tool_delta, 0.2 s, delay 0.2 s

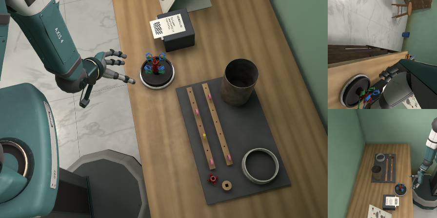R -186 810 454, 74 65 17, -46 29 84, 88, tips 24 -13 123, 24 88 129, 2 93 128. Base. Camera 945, -8 93 36, 100 8 0

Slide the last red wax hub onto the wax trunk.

R487492495503512512496t505499499i499493500m500495500 B500500500
